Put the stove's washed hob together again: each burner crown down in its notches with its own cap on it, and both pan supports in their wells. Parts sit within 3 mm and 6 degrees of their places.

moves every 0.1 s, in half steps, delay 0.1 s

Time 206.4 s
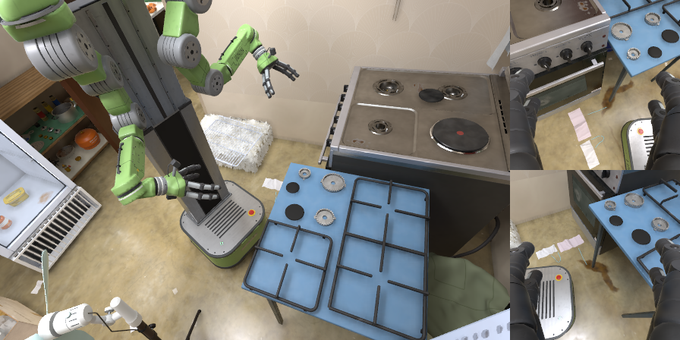C549 R426675390569556546562488422126t518426647i518574647m482574647r482426647e362633435 L502664503551566445426502433126t518574647i518426647m482426647r482574647e431628471

hold
B501504500
B505513499
B511525497
L507504504 B516538496
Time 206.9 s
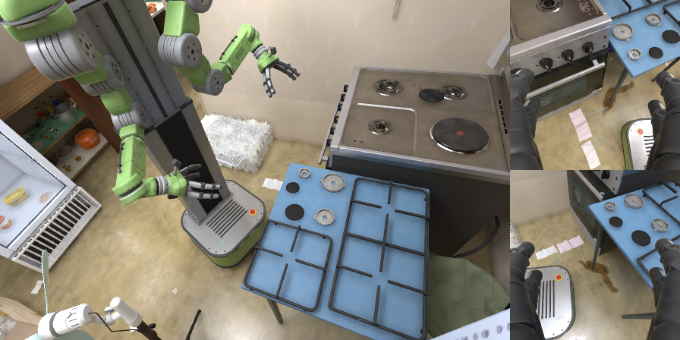C549 R428675391569555546561488422126t518426647i518574647m482574647r482426647e364633436 L503664504552565445426502433126t518574647i518426647m482426647r482574647e433628472

B520548495
B523555495
B524558495
B524557495
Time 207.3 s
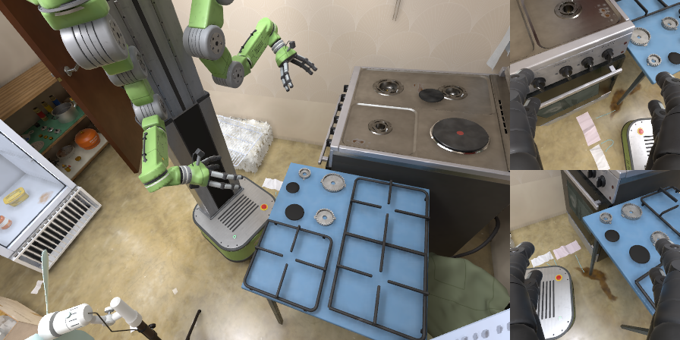C549 R445675398570556545560488421126t518426647i518574647m482574647r482426647e381633444 L522664510551566444425502434126t518574647i518426647m482426647r482574647e452629480

B522553495
B519546495
B515536496
B510524497
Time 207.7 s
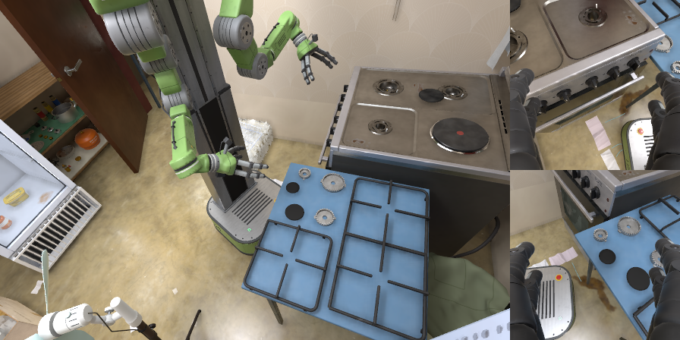C549 R468675408570556544559488420126t518426647i518574647m482574647r482426647e403633454 L547665519549566443424501435126t518574647i518426647m482426647r482574647e473628488

B505512499
B501508499
B499515499
B499528498
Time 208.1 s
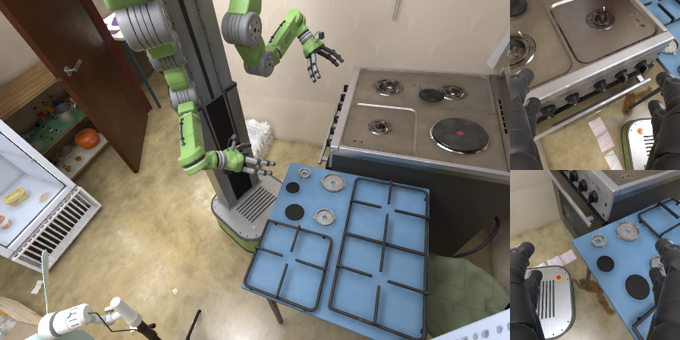C549 R472676410571556544559488420126t518426647i518574647m482574647r482426647e410633457 L552664521549566443424502436126t518574647i518426647m482426647r482574647e480628491

B499540497
B499549495
B498555495
B498558495
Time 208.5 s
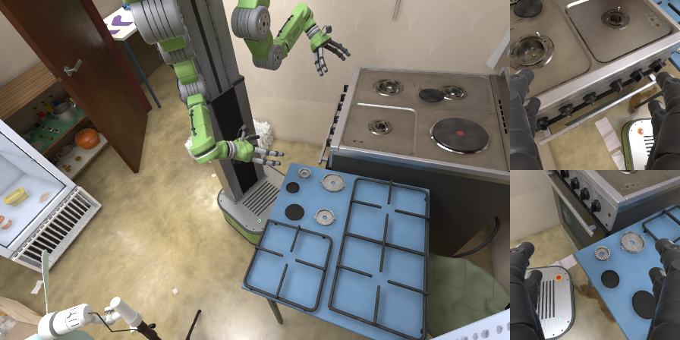C549 R483675423571556543558488419126t518426647i518574647m482574647r482426647e419632468 L563664532549566443423502436126t518574647i518426647m482426647r482574647e490629502

B498558495
B499554494
B499548495
B499540496
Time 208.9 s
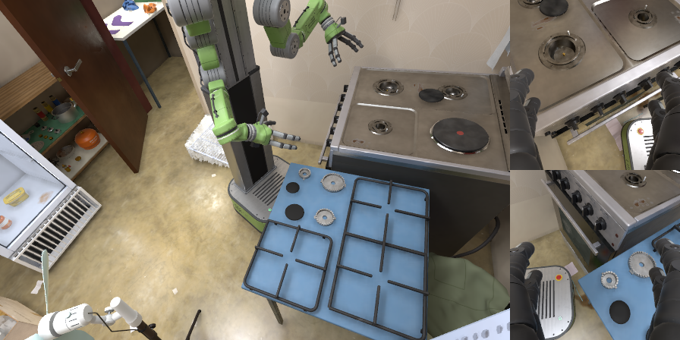C549 R498675439572556542557488419126t518426647i518574647m482574647r482426647e435633485 L580665547548566442422501438126t518574647i518426647m482426647r482574647e506628518

B499530498
B500517499
R495500495
hold
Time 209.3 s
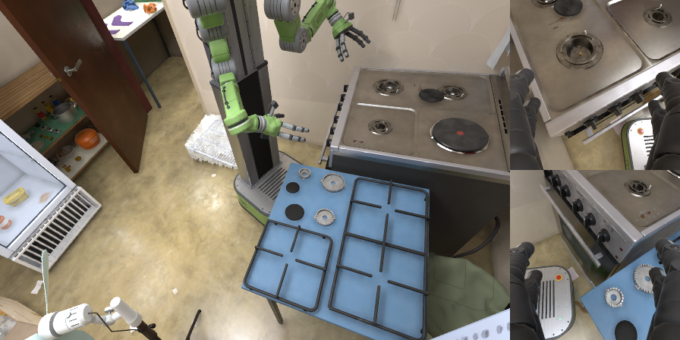C549 R506675447572556541556488418126t518426647i518574647m482574647r482426647e444633495 L589665555547566441422501438126t518574647i518426647m482426647r482574647e516628526

hold
hold
hold
hold
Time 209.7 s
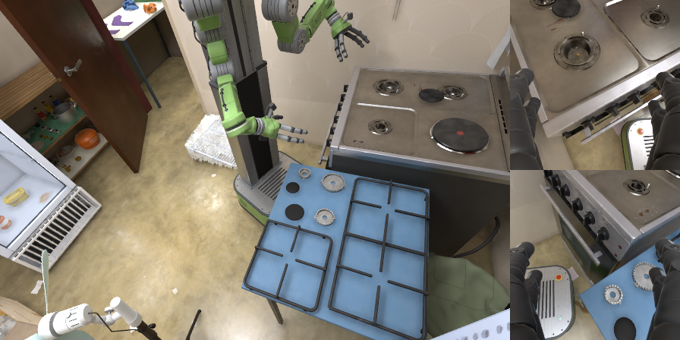C549 R504675445572556541556488418126t518426647i518574647m482574647r482426647e444633495 L587664553548566442422502438126t518574647i518426647m482426647r482574647e516628526

hold
hold
hold
hold
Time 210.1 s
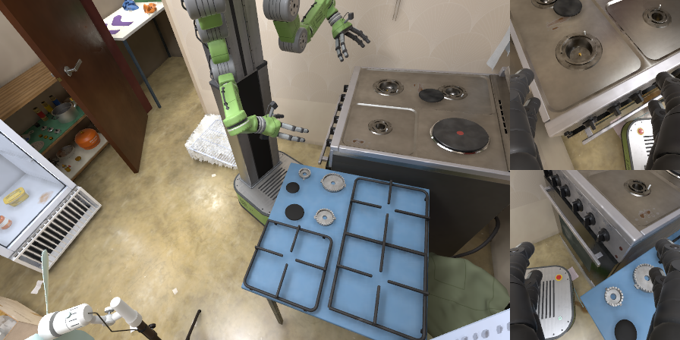C549 R505675446572556541556488418126t518426647i518574647m482574647r482426647e444633495 L588665554548566441422501438126t518574647i518426647m482426647r482574647e516628526

R499496475499500502500t500505500i500495500m500495500r500505500 L507498509507500504500t500495500i500505500m500505500r500495500
R503494451495502505500t500510500i500490500m500490500r500510500 L521500521517500508500t500489500i500511500m500511500r500489500
R506490426492502509500t500511500i500489500m500489500r500511500 L537500533526500509500t500488500i500512500m500512500r500488500
R506488411488502510500t500509500i500489500m500489500r500511500 L545500539532500510500t500491500i500511500m500511500r500489500
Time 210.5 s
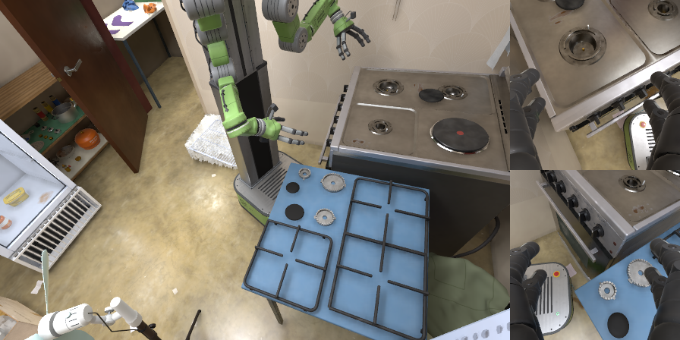C549 R505675440571558540556488418116t518434647i518566647m482566647r482434647e445633491 L590665557545571446421504438115t518566647i518434647m482434647r482566647e517629528

R504484397487502512500t500507500i500489500m500489500r500511500 L556500542536500510500t500494500i500511500m500511500r500489500
R502484391485504515500t500506500i500489500m500489500r500511500 L565500540539500512500t500495500i500511500m500511500r500489500
R497484388484504515500t500505500i500489500m500489500r500511500 L577500530540500509500t500495500i500511500m500511500r500489500
R493484390482504516500t500506500i500489500m500489500r500511500 L588500516541500507500t500493500i500511500m500511500r500489500
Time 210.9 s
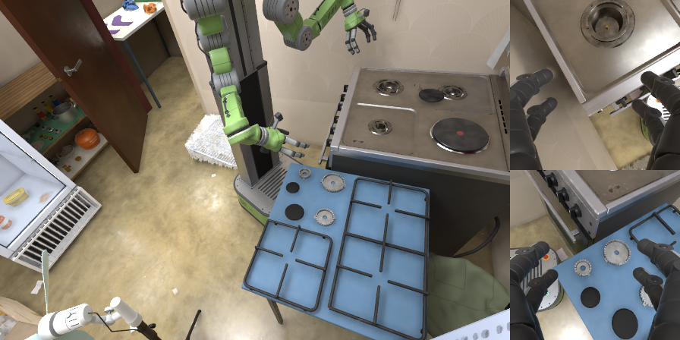C549 R506672418566568533556485418093t518444647i518552647m482552647r482448647e448636475 L602666565539586466420512441093t518557647i518448647m482448647r482552647e522630536

R488484391482506518500t500507500i500496500m500496500r500504500 L598502495540502503500t500492500i500510500m500510500r500490500
R484484392480508518500t500508500i500496500m500496500r500504500 L604502472537504500500t500492500i500504500m500504500r500495500
R476484393478508519500i500500499m500500499r500500499 L599504445529504498500t500491500i500504500m500504500r500496500
R468484397477508521500t500506499i500485498m500485498r500515498 L589504425522504496500t500496500i500501500m500501500r500499500
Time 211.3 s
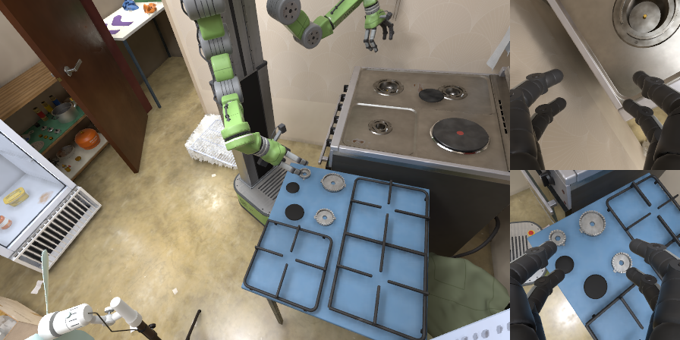C549 R504670398559577523555482418078t518451647i518545647m482545647r482455647e452635458 L620666565536592487419524447075t518548647i518458647m482458647r482542647e532632540

R455484401476510524500t500499500i500498500m500498500r500502500 L572504409515506494500t500494500i500516498m500516498r500485498
R444484408474512524500t500502499 L558504398510506493500t500499500i500501500m500501500r500499500
R432484415474514524500t500502500e501494481 L542506392505508495500t500495499i500506499m500506499r500495499e521508479
R424484424474514526500 L530506387501508496500t500499500i500494501m500494501r500506501
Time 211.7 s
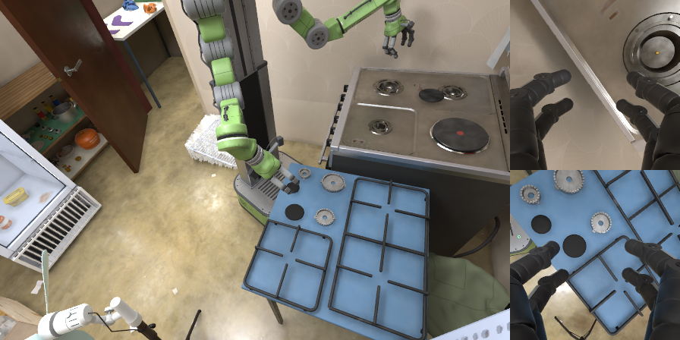C549 R493667375546589504553477418070t518455646i518541647m482541647r482459647e453632446 L638668545538592497418533454061t518542647i518465646m482465646r482535646e540631538

R415484435474516526500 L519504384497508497500t500499500i500496500m500496500r500504500
R409484443474518526500 L510504383496508499500
R401486453477518527500 L500506384496508499500i500498500m500498500
R398486463479518527500 L492504384494508500500
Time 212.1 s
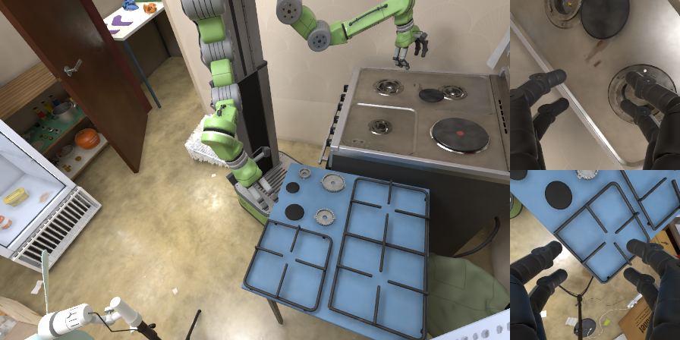C549 R476664361529595484548472417069t518457646i518542647m482542647r482458647e452631443 L641669521539592494416533458063t518540647i518461647m482461647r482539647e543632533

R396486471480518524500 L482504387492508500500
R398488479482518524500 L476504386490508501500
R407488487483518521500 L466506389490508503500
R419490492487516518500 L460506391490510503500
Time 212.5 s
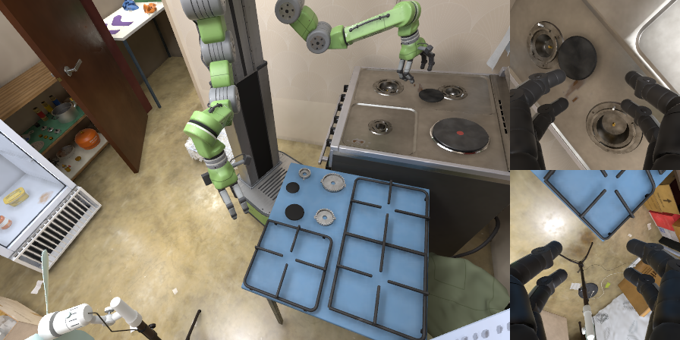C549 R457661355512595471543469415069t518457647i518542647m482542647r482458647e450632443 L638670500539592489414532460064t518540647i518460647m482460647r482540646e543632529

R432492496490512515500 L453506395490510503500
R446494499493510512500 L452504404490508503500
R470496502494506508500 L468502438493506504500
Re499516496 L487500477
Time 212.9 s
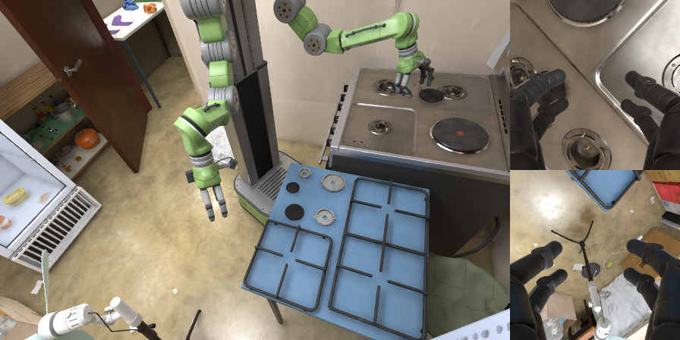C549 R442659353498593463538467414069t518457647i518542647m482542647r482458647e448633445 L628671476536591481411527464064t518540647i518460647m482460647r482540646e541631525

hold
L499500504498500501500
hold
hold
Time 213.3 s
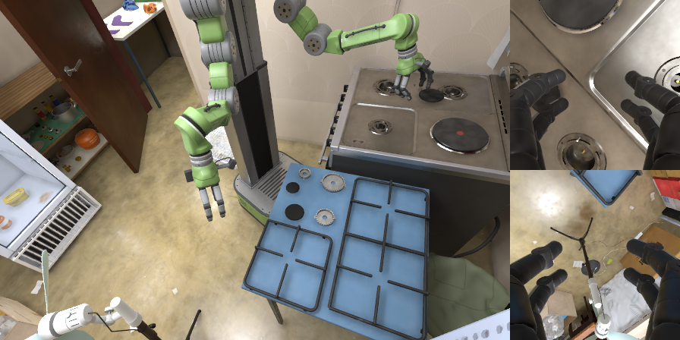C549 R441659353497593463538466414069t518457647i518542647m482542647r482458647e448635446 L628671474535592480410526465064t518540647i518460647m482460647r482540646e541631524

hold
L499498504
R497498503
hold
hold
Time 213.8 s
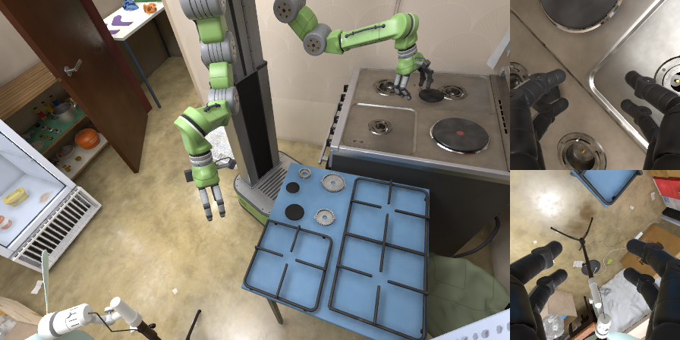C549 R441659353497593463538466414069t518457647i518542647m482542647r482458647e448635446 L628671475535592480410526465064t518540647i518460647m482460647r482540646e541631524

hold
L473500464496502501500
L446502426493506504500
L427504406491508507500
Re500498500 L424506409491508507500e486508487
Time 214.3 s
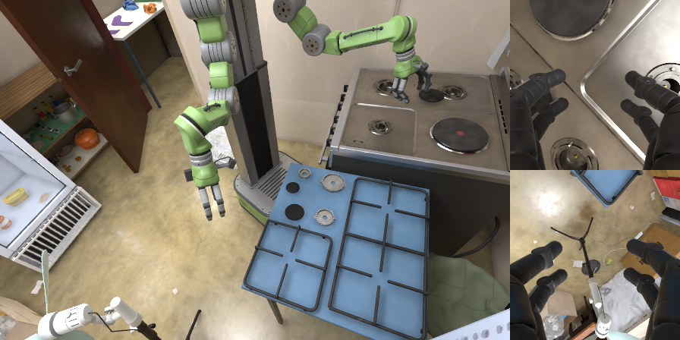C549 R441659353497593463538466414069t518457647i518542647m482542647r482458647e448635446 L623671468533592477409524466064t518540647i518460647m482460647r482540646e539631523

L419506415491508507500
L415504420490510507500
L409504428490510509500
L404504434490508509500
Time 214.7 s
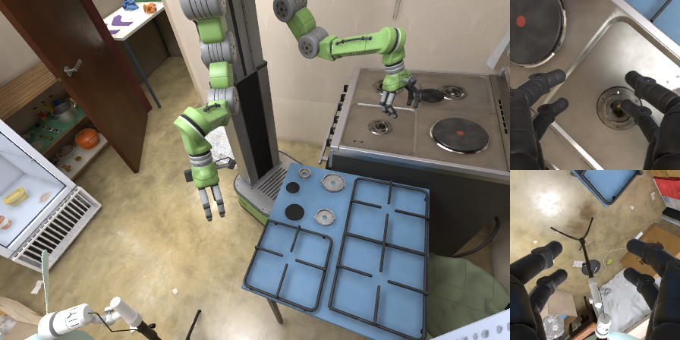C549 R441659353497593463538466414069t518457647i518542647m482542647r482458647e448635446 L606673449528591470407518470064t518540647i518460647m482460647r482540646e536632521

L399506439492508509500
L399506444492510509500
L396504451495510510500
L392504456495508510500
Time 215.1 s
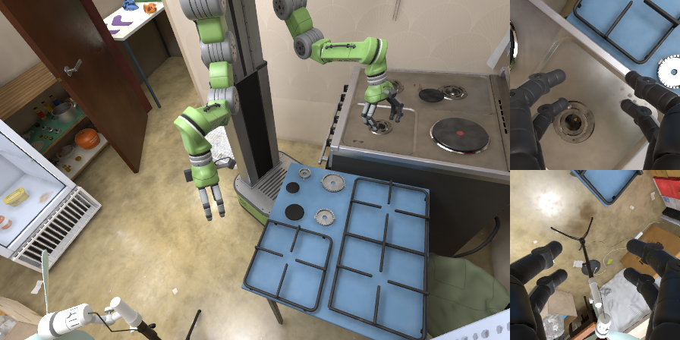C549 R441659353497593463538466414069t518457647i518542647m482542647r482458647e448635446 L586674436521591464404512474064t518540647i518460647m482460647r482540646e531633521

L388504465495508510500
L386506472495510510500
L384506481496510507500
L384506487498510507500
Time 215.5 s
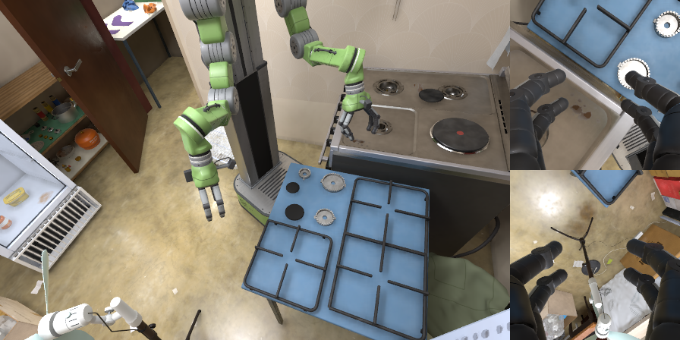C549 R441659353497593463538466414069t518457647i518542647m482542647r482458647e448635446 L563675428513591461402505480064t518540647i518460647m482460647r482540646e526633523

L383504498498508507500
Re500498500 L385504504498508509500e485508521
L390506515502508506500
L398504521501508504500
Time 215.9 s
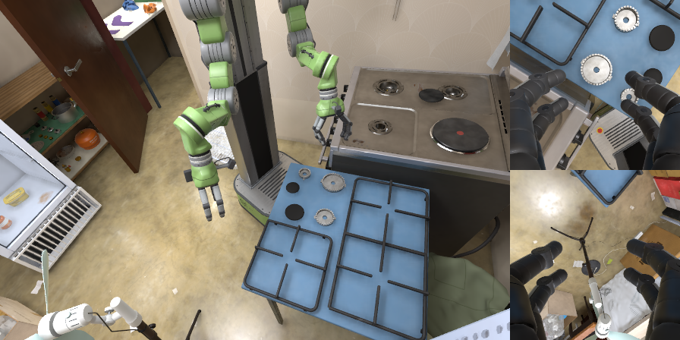C549 R441659353497593463538466414069t518457647i518542647m482542647r482458647e448634446 L539676427507591459401501485064t518540647i518460647m482460647r482540646e523633527

L412504525503508503500
L426504525503506503500
L443502525502506501500
L458502520
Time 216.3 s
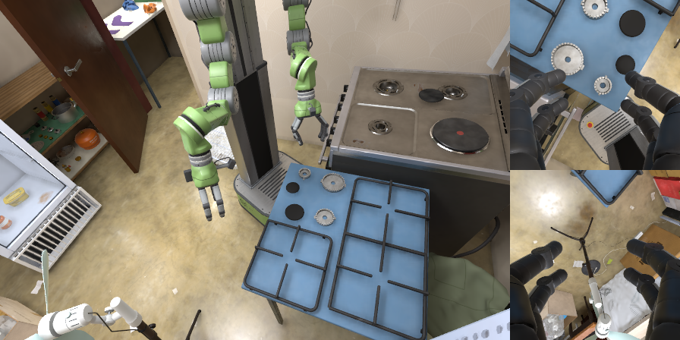C549 R441659353497593463538466414069t518457647i518542647m482542647r482458647e448634446 L520677431504592461400500490064t518540647i518460647m482460647r482540646e521634532

L477500515
L491500507
hold
hold
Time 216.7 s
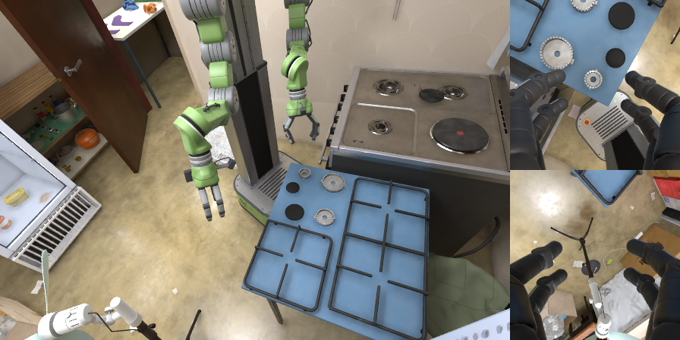C549 R441659353497593463538466414069t518457647i518542647m482542647r482458647e448634446 L514678434503592461400500492064t518540647i518460647m482460647r482540646e521634534

hold
hold
R501498504
hold
R501496504
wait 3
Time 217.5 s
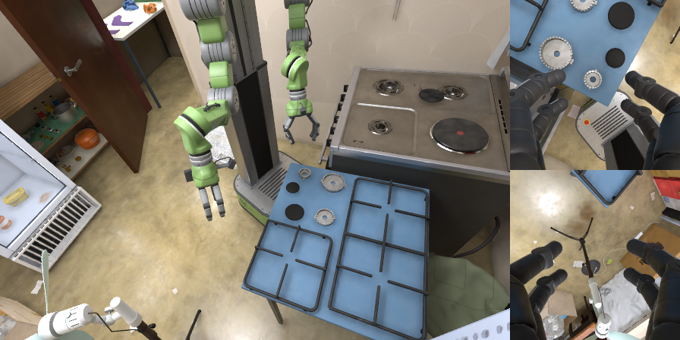C549 R441659353497593463538466414069t518457647i518542647m482542647r482458647e448634446 L514678434503592461400500492064t518540647i518460647m482460647r482540646e521634534

R501502504 L501502504
R501512504e500514500 L501512504e499514498
R499526504e499528498 L499526504e499530498
R499540502e499542498 L499542502e499542498
R501550502e501546502 L501552502e500544500
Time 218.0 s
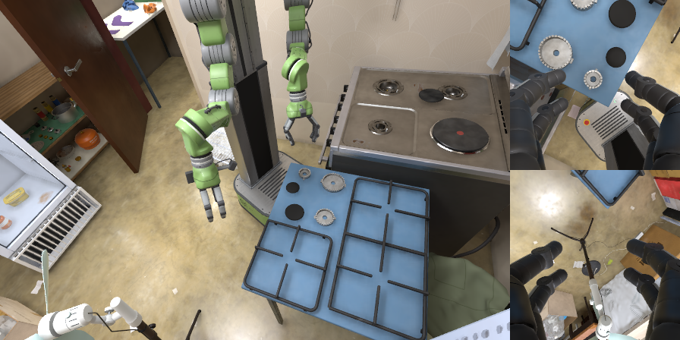C549 R441662353497593463538466414069t518457647i518542647m482542647r482458647e448637446 L514681434503592461400500492064t518540647i518460647m482460647r482540646e521636534

R501552502e501546502 L501552502e500546500
R501548504e501546502 L501548502e500546500
R499542504500500500500e500546500 L501542502e500546500
R499544504e499546498 L501544504e500546500
